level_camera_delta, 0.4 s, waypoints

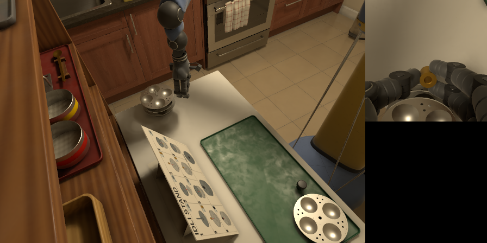R -76 761 761, 0 100 -3, -28 -3 -96, 9, tips 0 -18 176, 15 13 178, -15 14 178. Camera 912, -9 79 61, 99 11 0

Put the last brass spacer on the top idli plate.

R390468537499500501491t500508497i500494498m500492497
